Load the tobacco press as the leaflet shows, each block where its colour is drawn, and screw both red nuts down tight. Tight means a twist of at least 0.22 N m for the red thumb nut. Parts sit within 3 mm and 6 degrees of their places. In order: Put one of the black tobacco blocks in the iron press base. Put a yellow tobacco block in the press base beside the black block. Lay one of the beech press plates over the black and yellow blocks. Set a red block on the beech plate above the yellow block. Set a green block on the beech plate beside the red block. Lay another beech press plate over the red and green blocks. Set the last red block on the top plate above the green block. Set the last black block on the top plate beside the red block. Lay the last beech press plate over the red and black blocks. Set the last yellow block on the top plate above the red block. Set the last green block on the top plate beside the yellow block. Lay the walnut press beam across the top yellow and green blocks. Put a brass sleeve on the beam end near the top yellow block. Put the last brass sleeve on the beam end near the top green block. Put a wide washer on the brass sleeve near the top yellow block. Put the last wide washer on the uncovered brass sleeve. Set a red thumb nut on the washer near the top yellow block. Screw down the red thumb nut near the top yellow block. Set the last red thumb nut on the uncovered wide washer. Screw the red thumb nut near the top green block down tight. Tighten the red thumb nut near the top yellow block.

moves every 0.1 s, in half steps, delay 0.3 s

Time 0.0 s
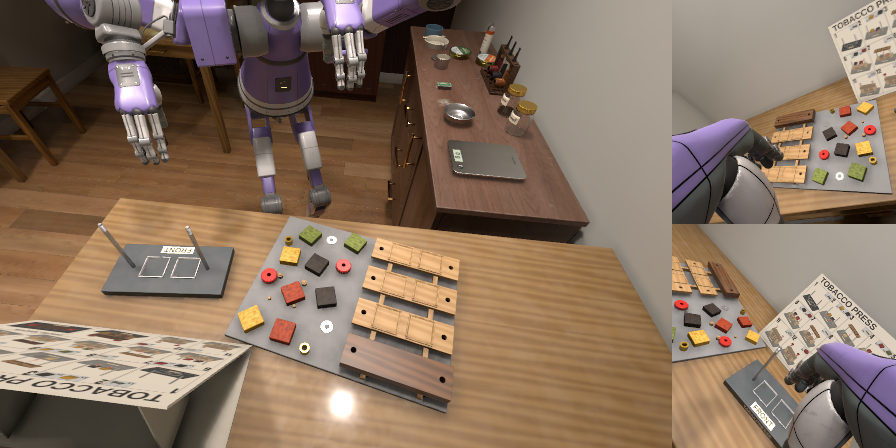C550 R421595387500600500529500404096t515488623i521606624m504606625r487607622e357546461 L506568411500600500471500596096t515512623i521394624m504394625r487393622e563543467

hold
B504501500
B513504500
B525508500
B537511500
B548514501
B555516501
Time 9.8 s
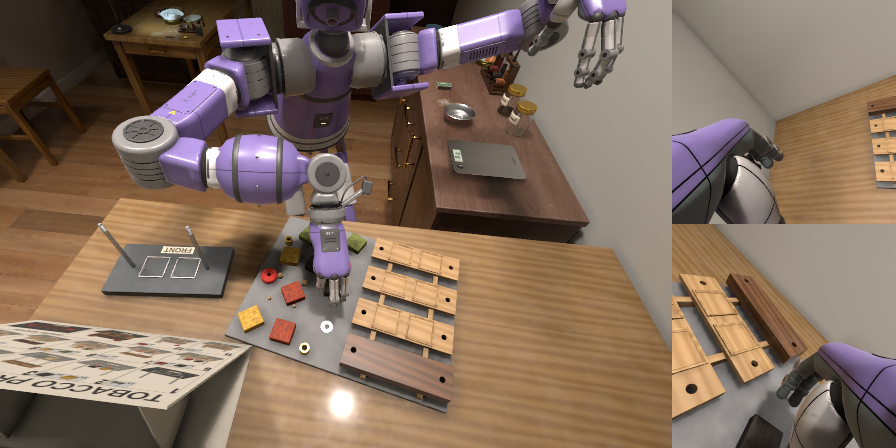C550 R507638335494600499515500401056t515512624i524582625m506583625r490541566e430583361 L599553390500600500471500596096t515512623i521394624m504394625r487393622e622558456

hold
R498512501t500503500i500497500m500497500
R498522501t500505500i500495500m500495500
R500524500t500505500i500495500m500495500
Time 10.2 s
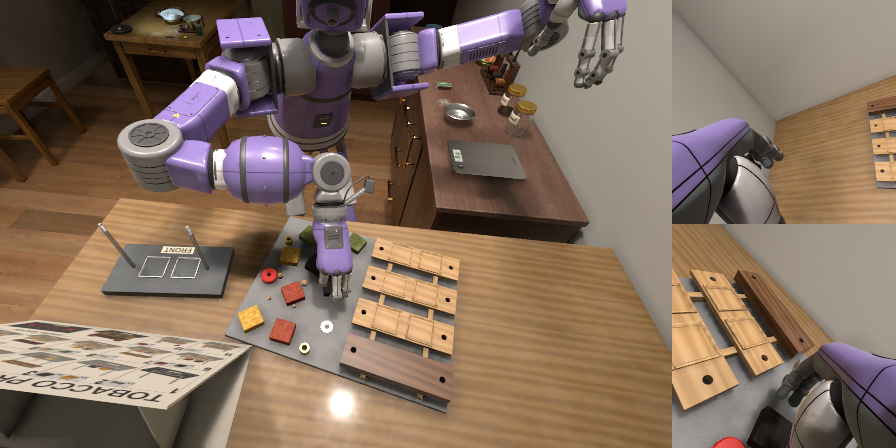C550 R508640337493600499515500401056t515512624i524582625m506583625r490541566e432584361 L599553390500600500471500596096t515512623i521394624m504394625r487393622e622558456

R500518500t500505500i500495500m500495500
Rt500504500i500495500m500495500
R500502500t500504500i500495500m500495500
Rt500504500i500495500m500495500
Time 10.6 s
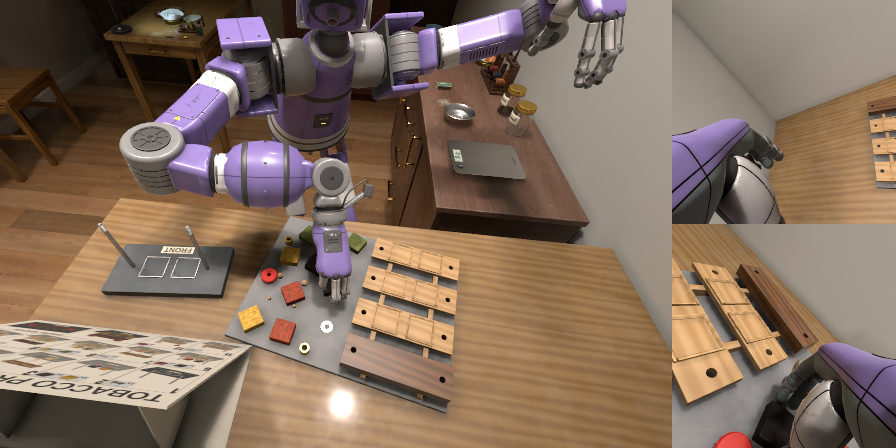C550 R508644337493600499515500401048t515515624i524578625m506578625r490541566e432586361 L599553390500600500471500596096t515512623i521394624m504394625r487393622e622558456

Rt500504500i500495500m500495500
Rt500499500i500499500m500499500
R500498500t500506499i500497499m500498499r500500499
R498484501t501514498i499495499m500495498r500500497
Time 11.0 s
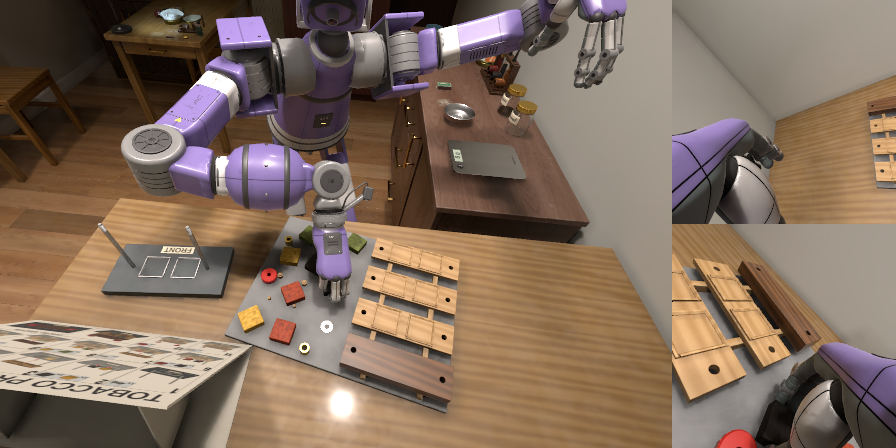C550 R508645337493600499515500401038t515519625i524572626m506572626r490541566e432587361 L599553390500600500471500596096t515512623i521394624m504394625r487393622e622558456

R494466500t501519496i499492498m500492497e490480502
R473450503500502500500r500500497e473470509
R448438504500504500500t501518496i499490498m499491497r500500497e447464520
R427434506500504500500e429466532
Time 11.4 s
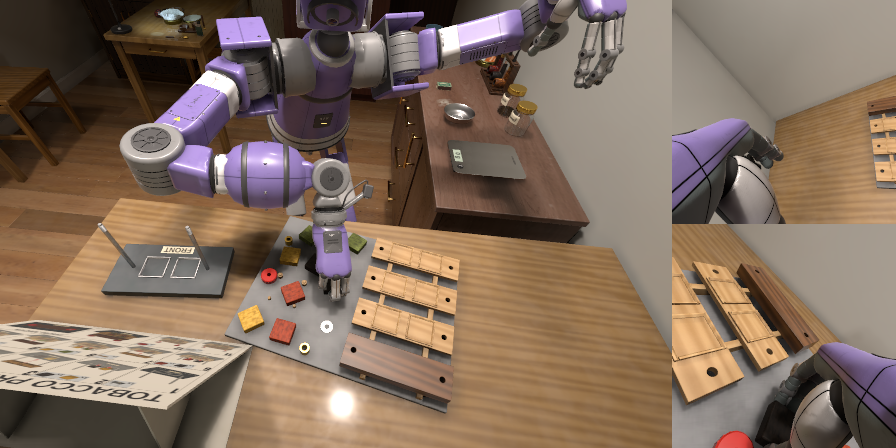C550 R508642337493600499515500401036t515521624i524571625m507572625r490541565e432586361 L599553390500600500471500596096t515512623i521394624m504394625r487393622e622558456

R414434507500504500500r500500497e418472543 L498500501
R411440509501504502500r500500497e423474549
R412440508501506502500
R412438508500506500500m500491498r500501497
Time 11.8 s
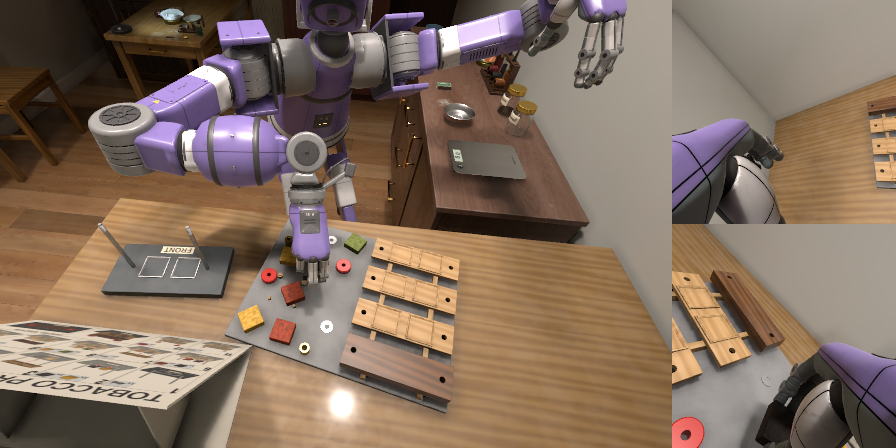C550 R493628338494600499513499401035t515521624i524571625m506571625r490541561e417578368 L599553390500600500471500596096t515512623i521394624m504394625r487393622e622558456

R412442508502504499500
R412442506501504502500
R406442508501506502500r500501499
R402452510500506500500
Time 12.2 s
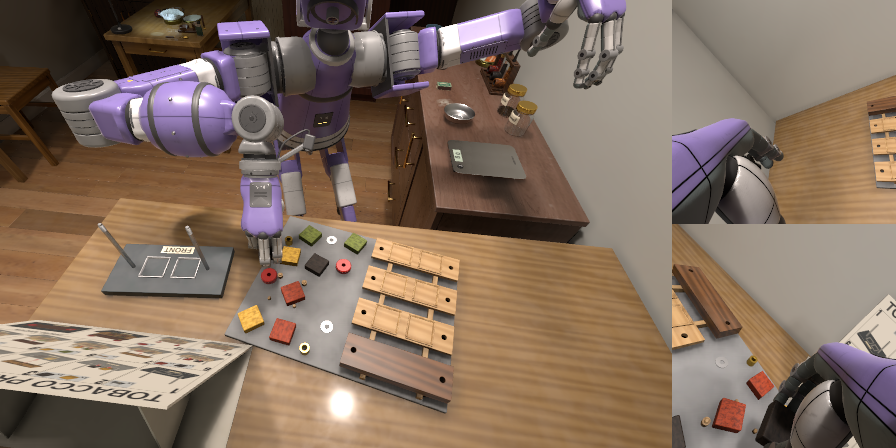C550 R474615340494600499509500400035t515521624i524571625m506571625r490541557e401575381 L599553390500600500471500596096t515512623i521394624m504394625r487393622e623558456

R402464508500506500500
R397476508
R395486509501504502500
R392492510501506502500e463528584
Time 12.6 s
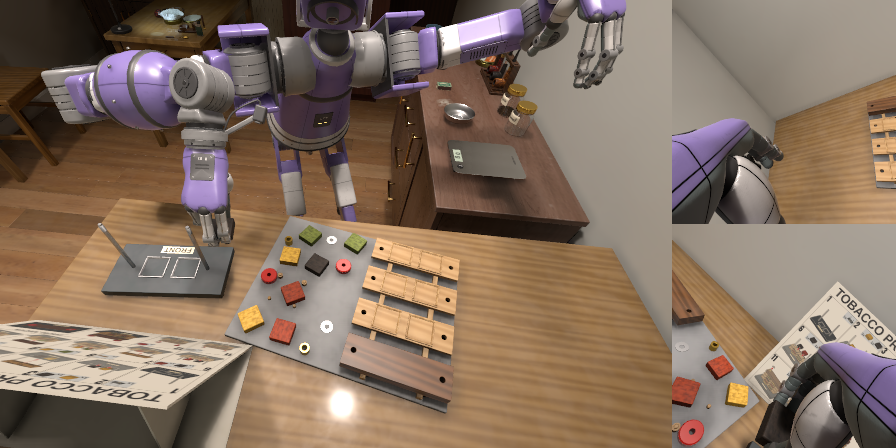C550 R456605342494600499505500400035t515521624i524571625m506571625r490542556e391575393 L599553390500600500471500596096t515512623i521394624m504394625r487393622e623557456

R392498510500506500500e471530581
R394508509500506500500e477530581
R400522509e488528576
R429556506501504502500e491526567
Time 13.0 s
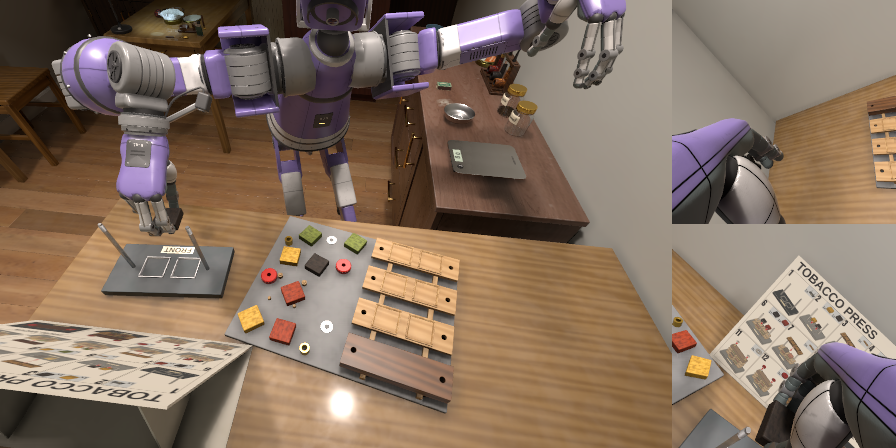C550 R430602344493600500501500400035t515521624i524571625m506571625r490542556e381582415 L599553390500600500471500596096t515512623i521394624m504394625r487393622e622558456

R462586503e496518554
R486602502e499512539
R496604500e500508530
R500588500
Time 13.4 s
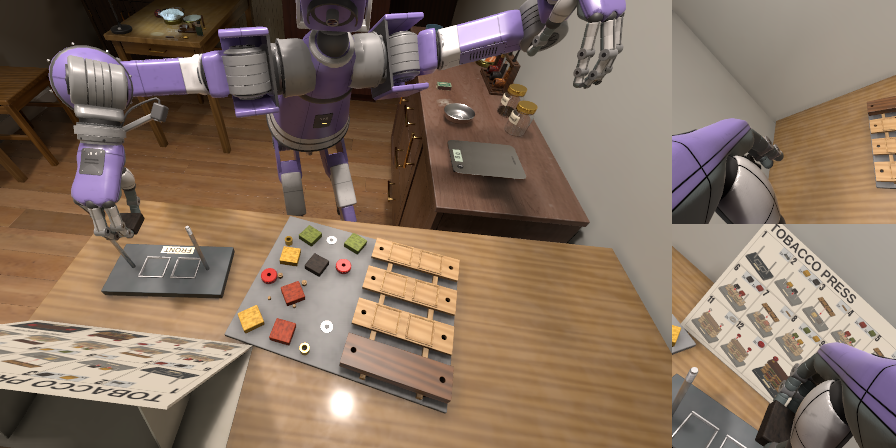C550 R414613345493600500499500400035t515521624i524571625m506571625r490542556e378587430 L598553390500600500471500596096t515512623i521394624m504394625r487393622e622558456

R502572499
R503554501
R500540500
R500520500
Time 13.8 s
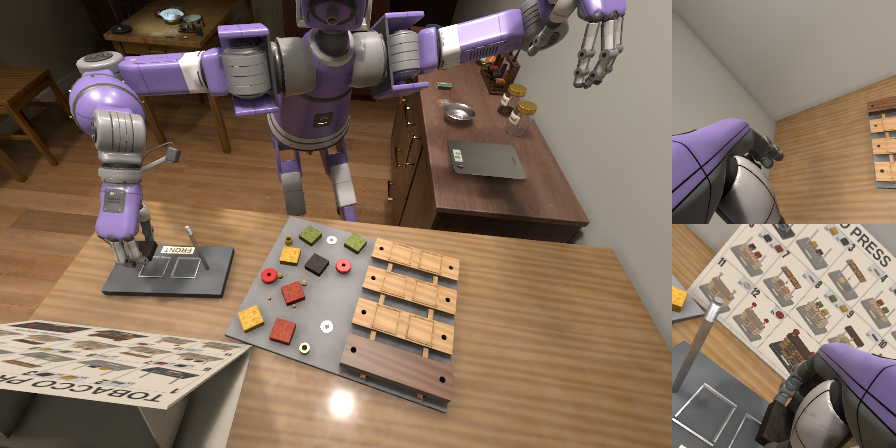C550 R414633345493600500498500400035t515521624i524571625m506571625r490542556e378588434 L599553390500600500471500596096t515512623i521394624m504394625r487393622e623558456

hold
hold
R500500500
R500502500
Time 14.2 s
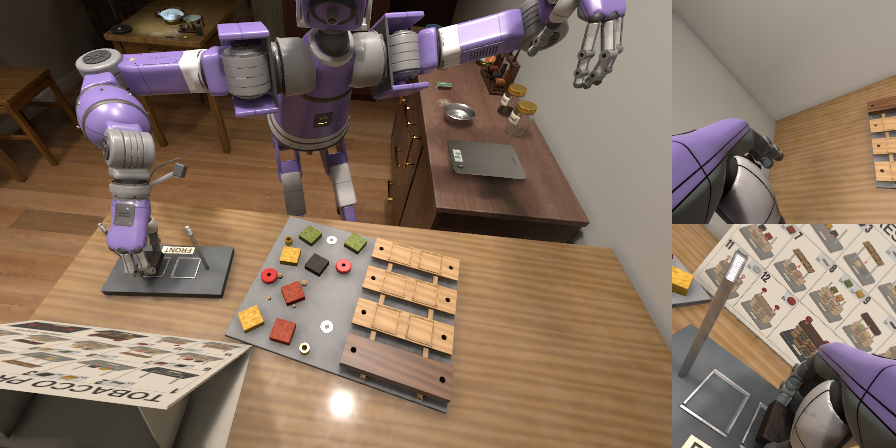C550 R414638345493600500499500400035t515521624i524571625m506571625r490542556e378587434 L599553390500600500471500596096t515512623i521394624m504394625r487393622e623558456

R500508500
R500514500
R500518500
R500518500
hold
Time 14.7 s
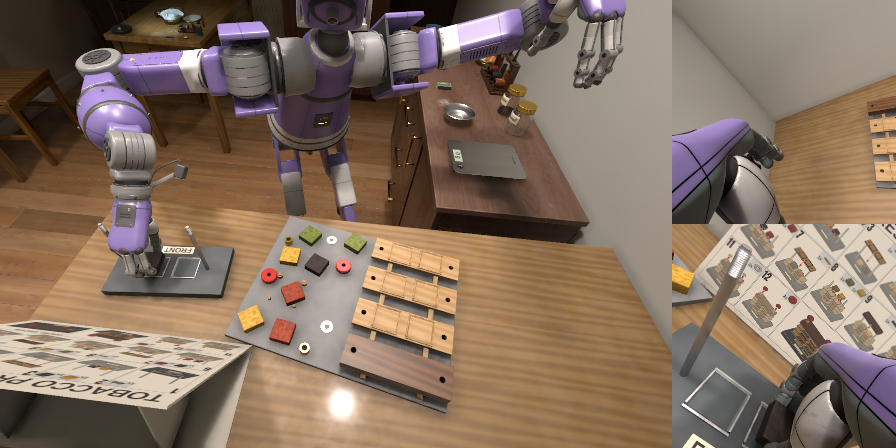C550 R414640345493600500499500400035t515521624i524571625m506571625r490542556e378587434 L599553390500600500471500596096t515512623i521394624m504394625r487393622e623558456

hold
hold
Rt501514497i499493499m500493498r500501499
Rt500505499i500498499m500498499r500501500
R499500498t500499500i500501500m500501500r500499500
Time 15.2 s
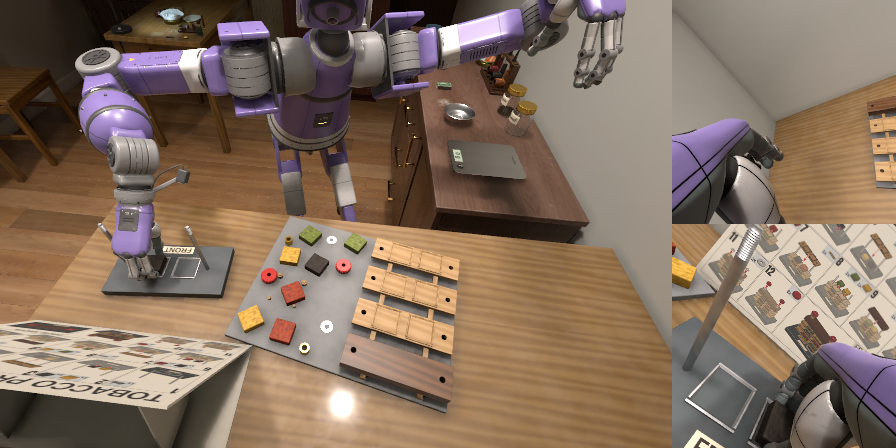C550 R414642345493600500499500400035t515521624i524571625m506571625r490543556e378587434 L599553390500600500471500596096t515512623i521394624m504394625r487393622e623558456

Rt500499500i500502500r500499501
R500498500t500499500i500502500m500502500
R500494500t500498500i500502500m500502500
R500482500t500495500i500506500m500506500r500500501e501510502
R500468500t500492500i500509500m500509500r500499505e501510502
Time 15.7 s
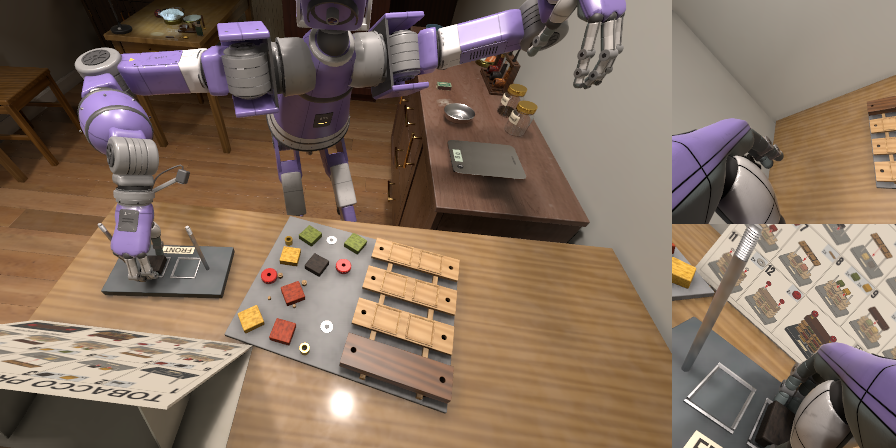C550 R414642345493600500499500400039t515519624i524572625m506573626r490542557e378587434 L599553390500600500471500596096t515512623i521394624m504394625r487393622e623558456

R500440500i500508500r500499505
R500414500t500496500r500499506
R501398502r500499505
R504392498
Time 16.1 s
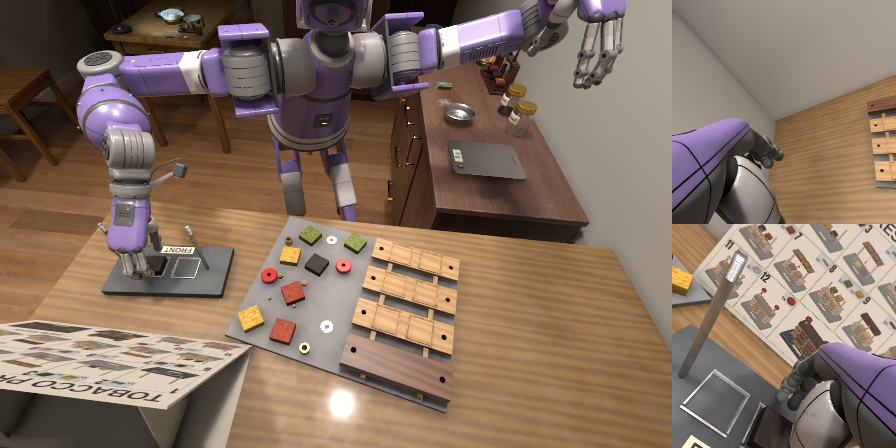C550 R414634345493600500498500400054t515512624i524581625m506581626r490541561e378588434 L598553390500600500471500596096t515512623i521394624m504394625r487393622e622558456

R516394491500506500500e503490449
R532404483499514498500r500500501e506482426
R557438470501526497500e515472405
R576474460501534497500
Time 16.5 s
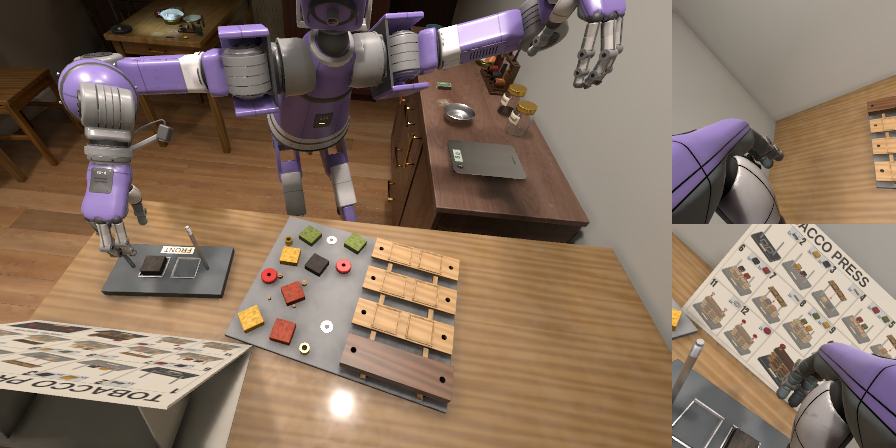C550 R415612344493600500497500400057t515510624i524582625m506583626r490540565e378586428 L599553391500600500471500596096t515512623i521394624m504394625r487393622e622558456

R588494455499538498500
R586502456499538498500
R582512457499538498500
R576520460499538498500
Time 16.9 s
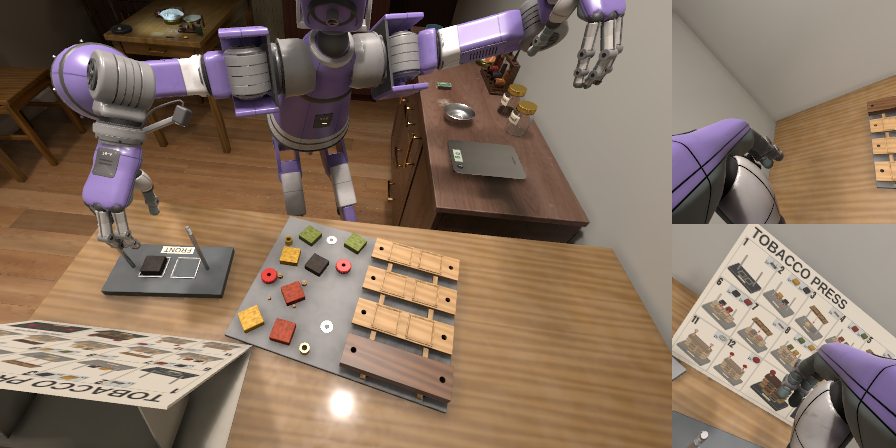C550 R428603338495600501478500403057t515510624i524582625m506583626r490540566e381581412 L599553390500600500471500596096t515512623i521394624m504394625r487393622e622558456

R573532463497538499500e566482414
R569544467497538499500
R561554470497538497500
R554566473498538496500
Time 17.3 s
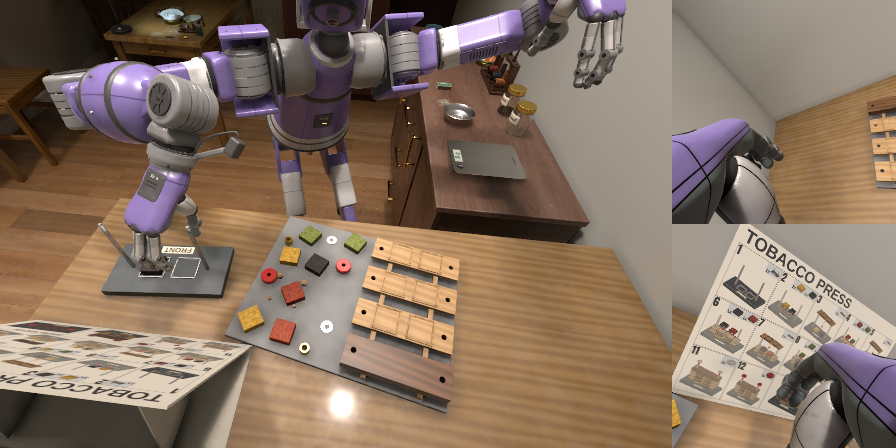C550 R447608328497600502448500415057t515510624i524582625m506583626r490540566e397575385 L599553390500600500471500596096t515512623i521394624m504394625r487393622e622558456

R550576475499538498500e565510447
R550582475497538499500e567498453
R545578477497536497500e564498461
R539574480497532497500
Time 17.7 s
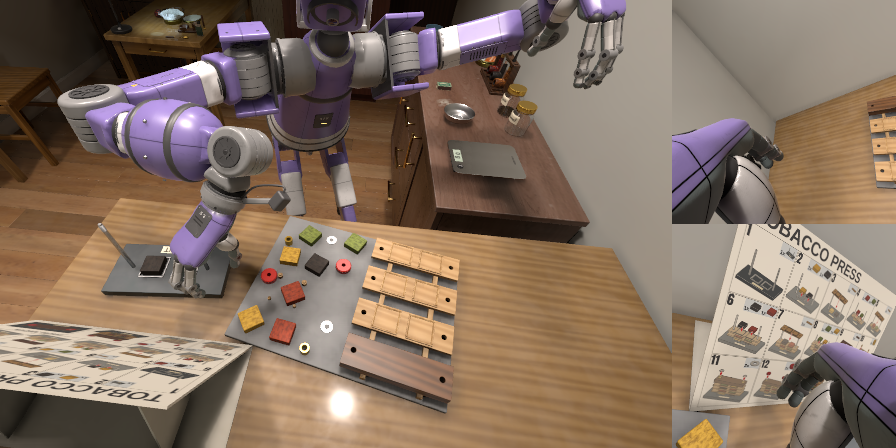C550 R458619323499600502428500431057t515510624i524582625m506583626r490540566e407576374 L599553390500600500471500596096t515512623i521394624m504394625r487393622e622558456

R525562487497520499500
R510544494498508501500
R502522499500502500500
hold
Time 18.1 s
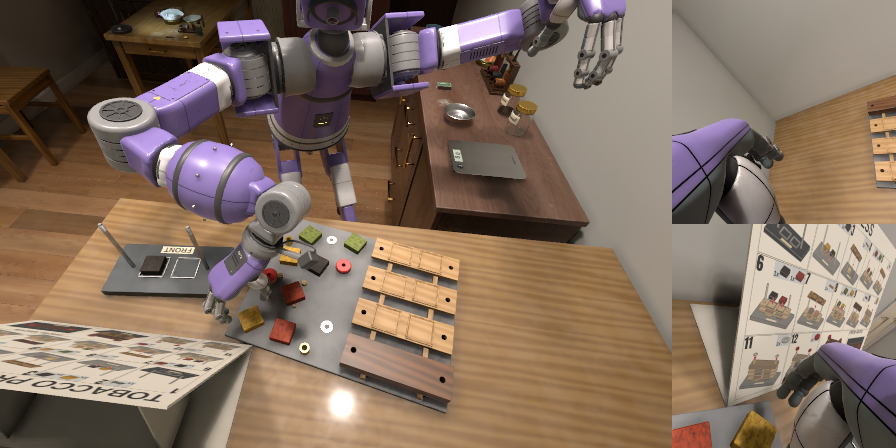C550 R467636318500600500413500450057t515510624i524582625m506583626r490540566e422578365 L599553390500600500471500596096t515512623i521394624m504394625r487393622e623558456

R500500500
hold
Rt500503500i500497500m500497500
R497510499t500505500i500495500m500495500
R497520499i500495500m500495500
R499522498t500505500i500495500m500494500
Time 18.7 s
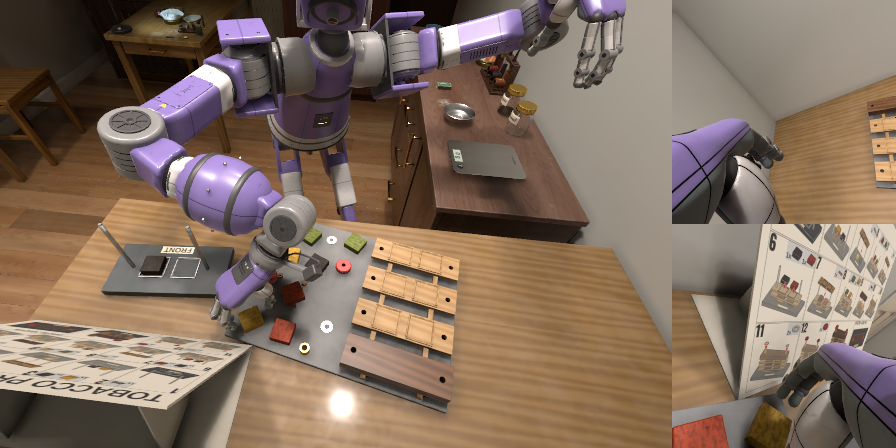C550 R468640318500600500412500452057t515510624i524582625m506583626r490540566e424581364 L599553390500600500471500596096t515512623i521394624m504394625r487393622e623558456

R500516500t500504500i500495500m500494500
R500510500t500504500i500495500m500494500
Rt500504500i500495500m500494500
Rt500504500i500495500m500494500
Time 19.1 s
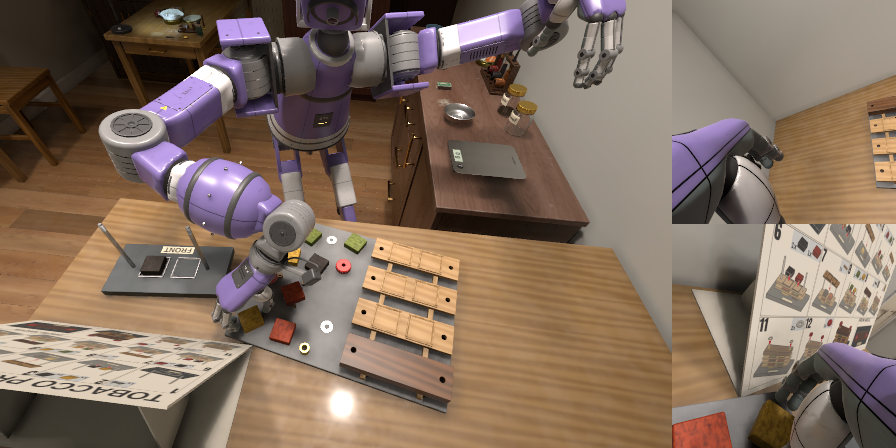C550 R468644318500600500412500452047t515515625i524577625m506577626r490540566e424582364 L599553390500600500471500596096t515512623i521394624m504394625r487393622e623558456

Rt500500499i500495500m500499500
Rt500504499i500499500m500498499
R500498500t501511498i499497499m500495498r500500498
R500484500t502518497i499495498m500492497r500500497
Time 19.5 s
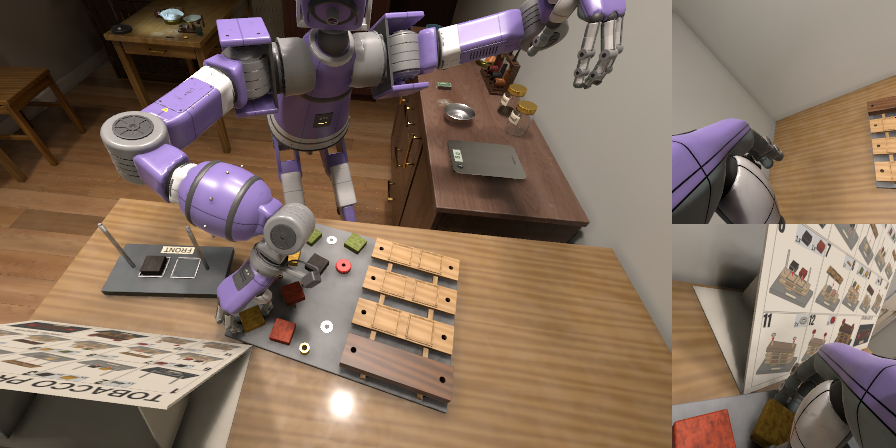C550 R468645317500600500412500452037t515518625i524571625m506570626r490540566e425583364 L599553390500600500471500596096t515512623i521394624m504394625r487393622e623558456

R497466503499498498500t502519496i499493498m500491497
R489446509499488498500i499492498r500500497e473468513
R480430515500476500500r500500497
R471424519500470500500t501517497
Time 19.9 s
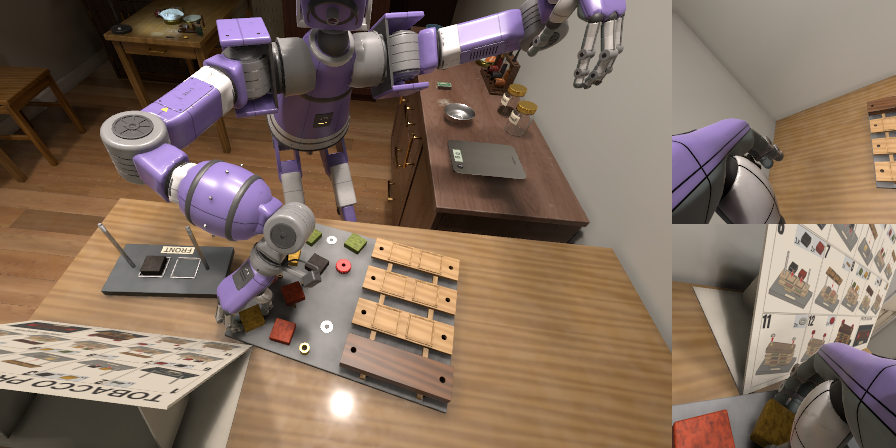C550 R468643318500600500412500452035t515520624i524571625m507570625r490540564e424582364 L599553390500600500471500596096t515512623i521394624m504394625r487393622e623558456

R468426522500466500500r500500497
R466428523500462500500
R467430525501462502500
R465432525501464502500t500517496r500501498
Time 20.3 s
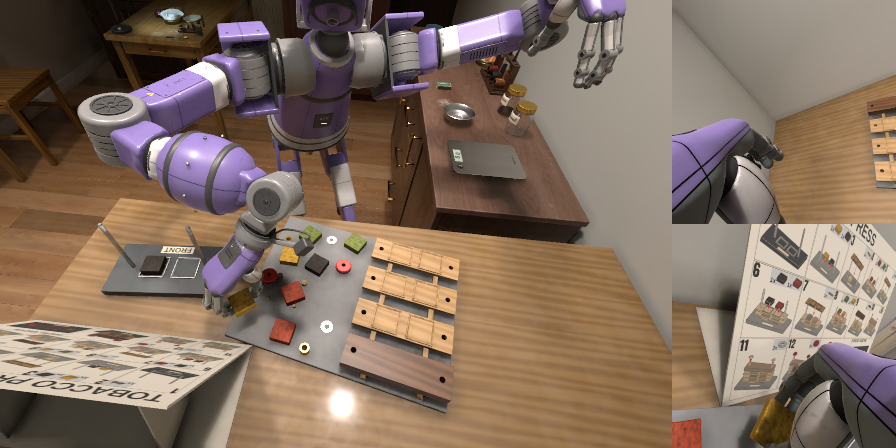C550 R463628321501600500422500437035t515520624i523571625m507570625r490540561e413575371 L599553390500600500471500596096t515512623i521394624m504394625r487393622e622558456

R463436526500464500500
R459446528500464500500
R455454532502464499500r500501498
R450466536502464499500
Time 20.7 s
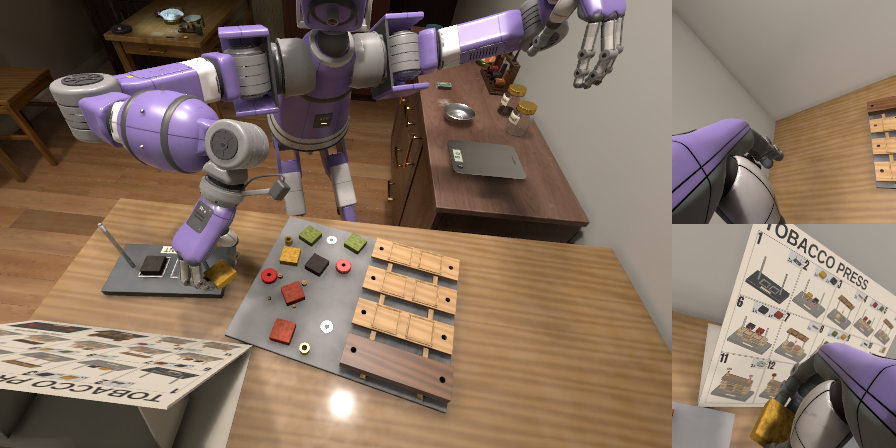C550 R456615326500600500440500420035t515520624i523571625m507570625r490541558e403572378 L599553390500600500471500596096t515512623i521394624m504394625r487393622e622558456

R444474538500464500500
R440486542500462500500
R436498544500462500500
R438524543500466500500
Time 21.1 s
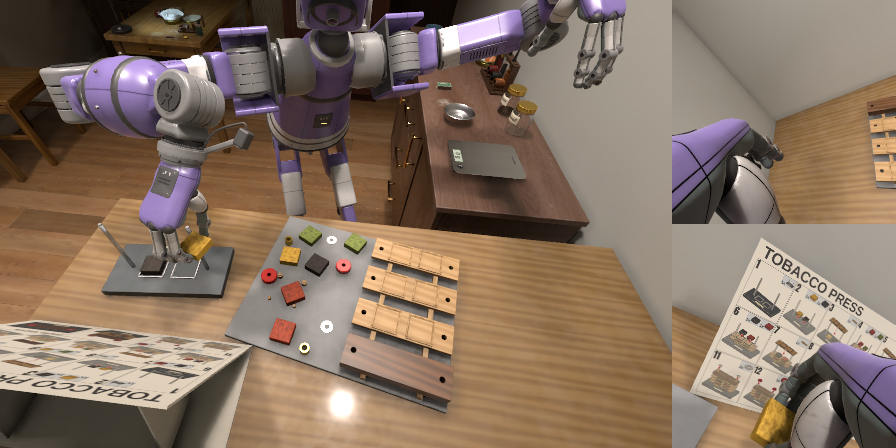C550 R447605332500600500464500407035t515520624i523570625m507570625r490542556e391574392 L599553390500600500471500596096t515512623i521394624m504394625r487393622e622558456

R442550539501470502500e473548598
R465578525503482501500e485540573
R487596510502492499500e492526549
R498606501e495514535
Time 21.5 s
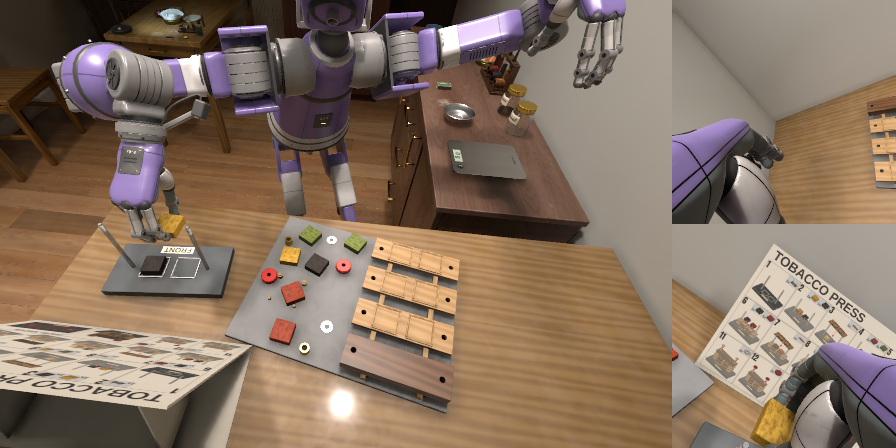C550 R432606343500600499493499400035t515520624i523570625m507570625r490542556e380584418 L599553390500600500471500596096t515512623i521394624m504394625r487393622e622558456

R500604500e498506520
R500588500e497504514
R500574500
R500552500
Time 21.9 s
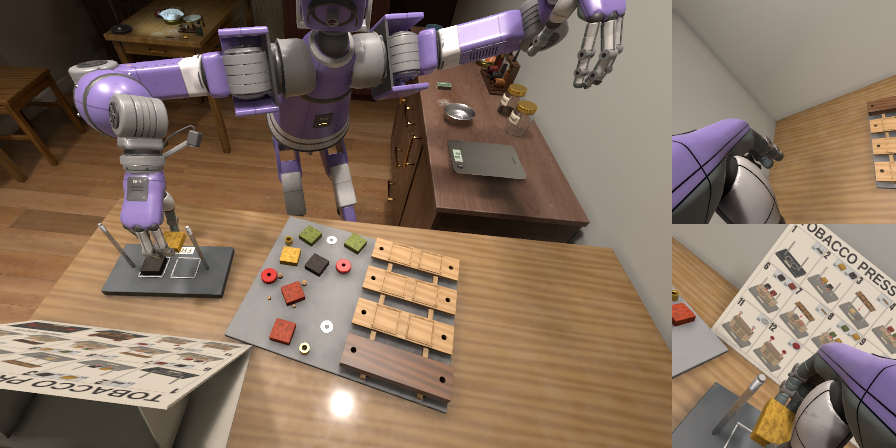C550 R429627345500600501499501400035t515520624i523570625m507570625r490542556e379588425 L599553390500600500471500596096t515512623i521394624m504394625r487393622e622558456

R500534500
R500516500
hold
hold
